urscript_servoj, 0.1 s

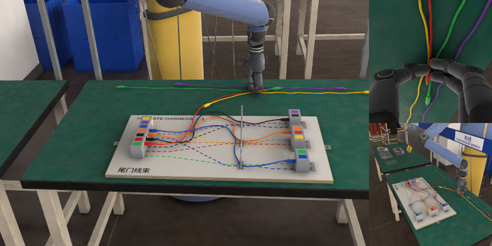R joints 65 30 -109 108 -66 -30 16, 532 -91 6, 0 0 -100, -85 53 0, 0, tips 0 -14 159, 15 7 160, -15 10 161. Torso joints 942. Base. Camera 1666 -1317 882, -68 51 -52, 62 78 -6
servoj([1.1403, 0.5295, -1.9005, 1.8806, -1.1450, -0.5197, 0.2839])
rq_move(255)
set_thumb([0.000, -0.014, 0.159])
set_index([0.015, 0.007, 0.160])
set_middle([-0.015, 0.010, 0.161])
set_torso([0.942])
set_base([0.000, 0.000, 0.0000])

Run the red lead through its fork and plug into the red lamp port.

servoj([1.1390, 0.5305, -1.9007, 1.8794, -1.1418, -0.5197, 0.2806])
set_thumb([0.000, -0.012, 0.158])
set_index([0.015, 0.003, 0.160])
set_middle([-0.015, 0.008, 0.159])
set_base([0.000, 0.000, -0.0001])
